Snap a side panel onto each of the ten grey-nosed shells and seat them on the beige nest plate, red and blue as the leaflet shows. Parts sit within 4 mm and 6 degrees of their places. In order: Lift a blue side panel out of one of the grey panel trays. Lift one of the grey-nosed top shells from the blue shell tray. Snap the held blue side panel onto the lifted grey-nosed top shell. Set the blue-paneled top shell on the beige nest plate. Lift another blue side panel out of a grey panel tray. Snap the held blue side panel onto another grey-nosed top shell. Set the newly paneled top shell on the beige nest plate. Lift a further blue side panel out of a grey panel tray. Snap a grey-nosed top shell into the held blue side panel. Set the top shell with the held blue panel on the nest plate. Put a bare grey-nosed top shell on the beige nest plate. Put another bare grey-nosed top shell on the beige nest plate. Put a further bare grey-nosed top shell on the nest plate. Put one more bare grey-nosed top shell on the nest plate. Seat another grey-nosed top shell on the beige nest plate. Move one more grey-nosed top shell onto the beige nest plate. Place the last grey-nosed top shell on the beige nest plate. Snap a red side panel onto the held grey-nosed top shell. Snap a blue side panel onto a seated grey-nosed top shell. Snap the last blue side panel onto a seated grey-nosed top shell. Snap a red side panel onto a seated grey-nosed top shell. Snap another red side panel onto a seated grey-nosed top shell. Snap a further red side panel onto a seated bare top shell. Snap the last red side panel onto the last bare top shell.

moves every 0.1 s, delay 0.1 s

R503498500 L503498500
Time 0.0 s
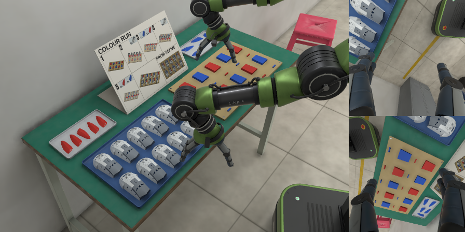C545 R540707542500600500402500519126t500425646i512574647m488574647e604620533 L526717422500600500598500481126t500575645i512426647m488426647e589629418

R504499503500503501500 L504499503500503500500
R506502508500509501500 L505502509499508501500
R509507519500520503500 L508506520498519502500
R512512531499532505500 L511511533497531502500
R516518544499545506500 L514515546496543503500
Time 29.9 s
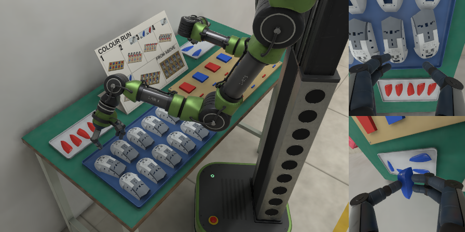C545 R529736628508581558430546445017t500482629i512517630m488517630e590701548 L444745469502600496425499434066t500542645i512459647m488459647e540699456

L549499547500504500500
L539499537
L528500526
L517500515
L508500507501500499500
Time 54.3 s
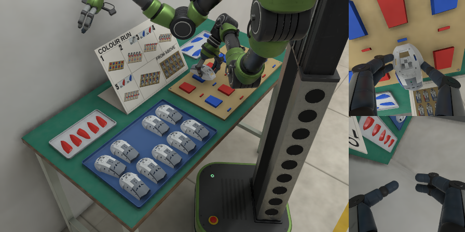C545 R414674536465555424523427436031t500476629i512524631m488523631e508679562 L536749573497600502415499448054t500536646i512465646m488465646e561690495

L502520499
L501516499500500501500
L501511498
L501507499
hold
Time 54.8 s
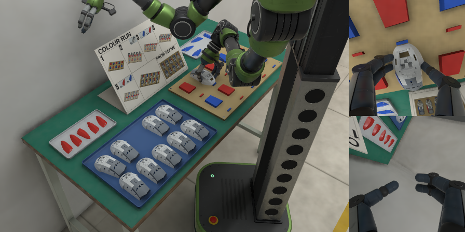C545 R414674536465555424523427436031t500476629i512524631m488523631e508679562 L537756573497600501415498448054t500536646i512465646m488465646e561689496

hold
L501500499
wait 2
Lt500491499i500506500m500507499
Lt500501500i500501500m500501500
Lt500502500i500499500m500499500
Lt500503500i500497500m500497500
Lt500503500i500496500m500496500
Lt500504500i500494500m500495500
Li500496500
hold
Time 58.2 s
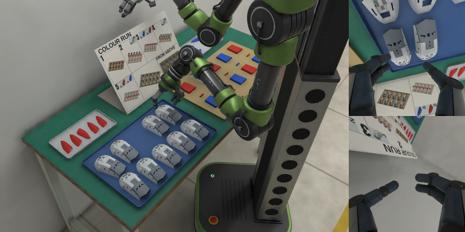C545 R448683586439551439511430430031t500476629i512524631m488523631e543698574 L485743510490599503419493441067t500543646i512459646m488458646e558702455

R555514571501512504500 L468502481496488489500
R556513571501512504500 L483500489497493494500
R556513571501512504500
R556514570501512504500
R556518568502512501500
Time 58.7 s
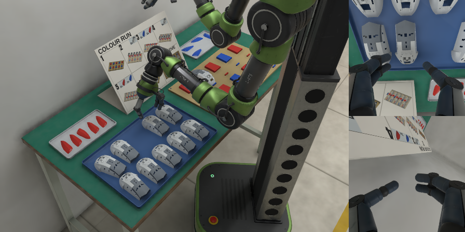C545 R468689615428548450504431428031t500476629i512524631m488523631e555700577 L474744504503600498428501431067t500543646i512459646m488458646e550701461

R556524563504512497500
R557532556506511490500
R558540548507511482500 L501500499
R558547541508510476500
R559552537509510472500
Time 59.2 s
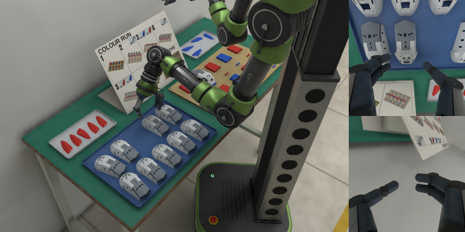C545 R490700639426557465486436425031t500476629i512524631m488523631e561700578 L474744504503600497428500431067t500543646i512459646m488458646e550701461

R559555534510510469500
R559556534510510468500
R559557533510509467500
R559557533510509467500
R559558533510509467500
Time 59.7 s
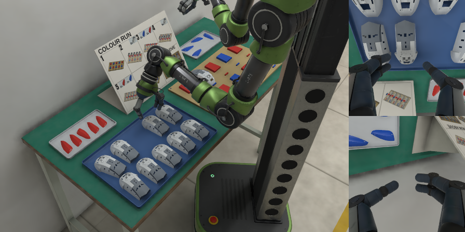C545 R513723654451585482455457422031t500476629i512524631m488523631e562701577 L474744504503600497428500431067t500543646i512459646m488458646e550701461

R559558533510510467500
R557556532510509468500
R552551530510508470500
R544543525509507475500
R533532518507505481500
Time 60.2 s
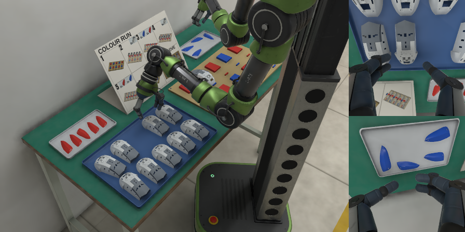C545 R535745668488599497434490425031t500476629i512524631m488523631e562701577 L474744504503600497428500431067t500543646i512459646m488458646e550701461

R521520511505503487500
R511510506
hold
hold
hold
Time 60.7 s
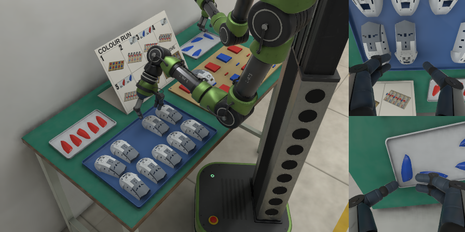C545 R542752672502600503431503427031t500476629i512524631m488523631e562700578 L474744504503600497428500431067t500543646i512459646m488458646e550701461

hold
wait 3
R501504499t500505500i500495500m500495500 L501503499
R501510499 L501507499
R501519499i500495500m500495500 L501514499
R501525500t500500501i500499500m500499500 L502520499501501500500
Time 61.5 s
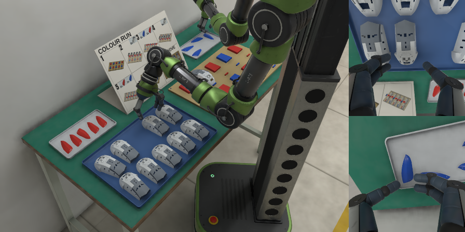C545 R542755672502600503431504427022t500480629i512519631m488519631e562700578 L474746504503600497428500431067t500543646i512459646m488458646e550701461

R501525500t500502499i500498499m500498499 L502526499
R501521499t500503500i500497500m500497500 L502528499
R501515499t500502499i500498499m500498499 L502526499
R500510499500501500500t500501500 L501521499
R500505497500503500500m500499500 L501515499
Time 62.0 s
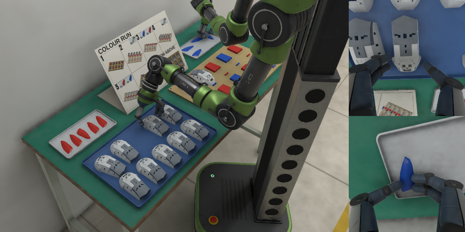C545 R542763673503600503431504427017t500482629i512517630m488516630e562700578 L475756504503600498427501431067t500543646i512459646m488458646e551701460

R500501494500506500500t500502500i500499500m500499500 L501510499
R499501489500512500500
R498501484500517500500 L501502499500501500500
R498501481500521500500
R498501480499522500500
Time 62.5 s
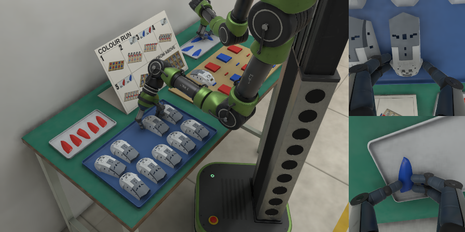C545 R542763669503600503421504439016t500483629i512516630m488516630e561700578 L475759504503600498427501432067t500543646i512459646m488458646e551701460

R499501483499519500500
R499501486499515500500
R500497491
R500493495500507501500
R501487501501509503500
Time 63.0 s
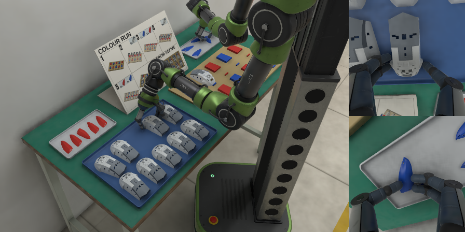C545 R541763664503600502411504455015t500484629i512516630m488516630e561700578 L475759504503600498427501432067t500543646i512459646m488458646e551701460

R501481506502515506500t500499501i500500501m500500501
R501480512503525511500
R501502498500497499500
R501509494
hold
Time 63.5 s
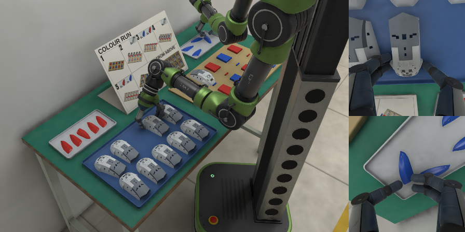C545 R541760666500600503407501463015t500483630i512516631m488516631e560700579 L475759504503600498427501432067t500543646i512459646m488458646e551701460

hold
hold
R501496502501505502500
R501493505502512505500
R501489508502517508500
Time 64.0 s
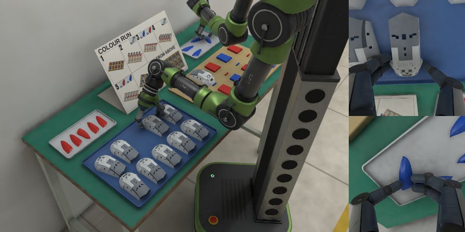C545 R541761666501600503407502462015t500483630i512516631m488516631e560700579 L475759504503600498427501432067t500543646i512459646m488458646e551701460

R501488508502519508500
R501488509503519509500
R501488509503521509500
R501490514504530513500
R501491519506540517500
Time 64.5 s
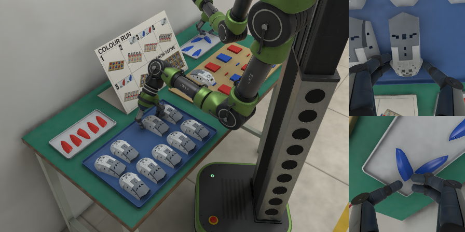C545 R541756670489599508401490489015t500483630i512516631m488516631e560699582 L475759504503600498427501432067t500543646i512459646m488458646e551701460

R501493523507548520500
R501493525507552521500
R501492525507554522500
R501493525507554522500
R500493524508554522500
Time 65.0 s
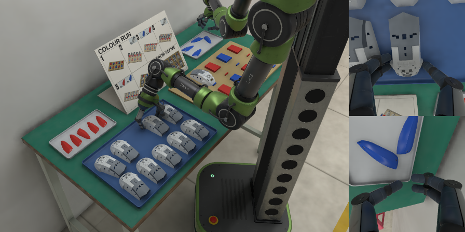C545 R540754680475592530422462550015t500483630i512516631m488516631e562698588 L475759504503600498427501432067t500543646i512459646m488458646e551701460

R500493524508554522500
R500493523507554522500
R500493521506554522500
R500494513501553520500
R500496503496552517500
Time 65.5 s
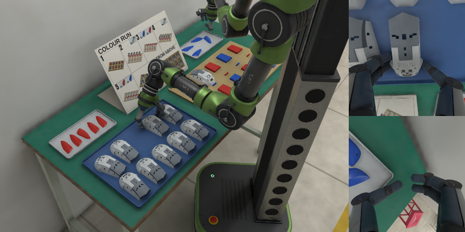C545 R539752689481582555487443581015t500483630i512516631m488516631e564698588 L475759504503600498427501432067t500543646i512459646m488458646e551701460

R501497489488550515500
R502499477481548513500
R503499468476546512500
R503500464473545512500
R504500462471544512500
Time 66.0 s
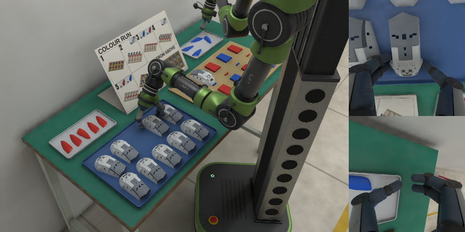C545 R540751682499592540550465580015t500483630i512516631m488516631e565698588 L475759504503600498427501432067t500543646i512459646m488458646e551701460

R504501461470544512500
R504501463472541511500
R504500467475536509500
R503500474481528507500
R502500481486520506500
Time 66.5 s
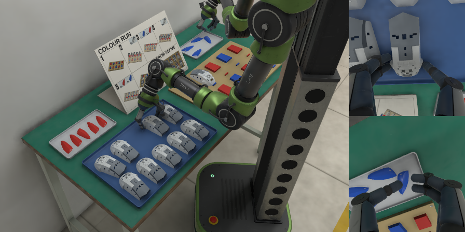C545 R542752668499600506587498549015t500483630i512516631m488516631e567698587 L475759504503600498427501432067t500543646i512459646m488458646e551701460

R501500488
R501500493496506502500
hold
hold
hold
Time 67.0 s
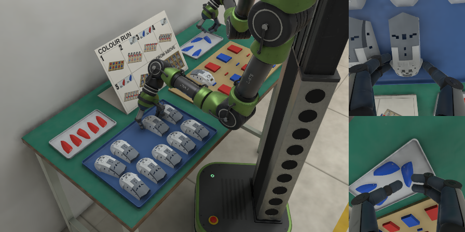C545 R542753665496600499592504539015t500483630i512516631m488516631e568699586 L475759504503600498427501432067t500543646i512459646m488458646e551701460

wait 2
Lt500495500i500505500m500505500
hold
Lt500495500i500505500m500505500
Lt500499500i500505500m500500501
Lt500493499m500505500
Lt500480496i500514498m500515498
L501498499t500469491i500522495m500524495
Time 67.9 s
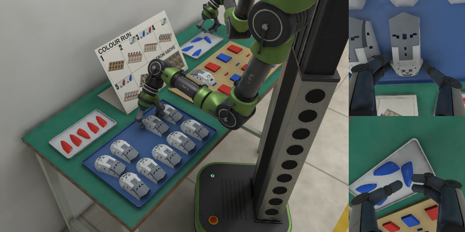C545 R542753665496600499592504539015t500483630i512516631m488516631e568699586 L475759504503600498427501432058t500538645i512463647m488462647e551701460

L501497499t500468490i500526494m500526494
L501493499t500468490i500528493m500528493
L501489499t500470490i500527493m500527493
L501487499t500471492i500526494m500526494
L501487499t500472492
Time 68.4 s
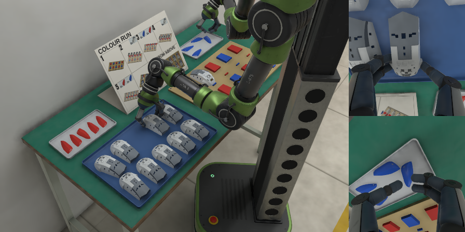C545 R542753665496600499592504539015t500483630i512516631m488516631e568699586 L475756504503600498427501432055t500536645i512464647m488463647e551701460

L501490499i500525494m500525494
Lt500473492
hold
hold
hold
hold
